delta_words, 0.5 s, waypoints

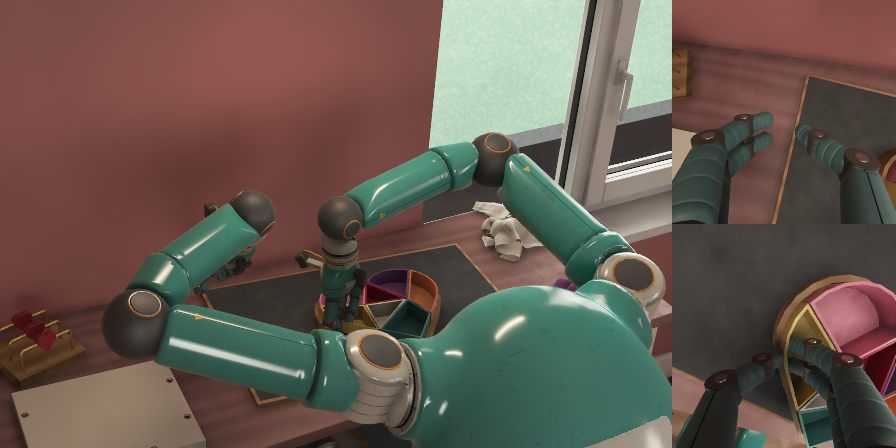R 60 1156 1568, 5 99 15, 43 -16 89, 0, tips 0 -7 144, 12 8 146, -12 8 146. L -159 1071 1564, -31 83 46, 83 0 55, 22, tips 0 20 145, 12 -19 146, -12 -19 146. Base. Camera 1211, 2 52 85, 100 -5 0

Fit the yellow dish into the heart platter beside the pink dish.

R up 7 open 16t500487501i500511501m500511500 L open 1t500500500i500499500m500500500
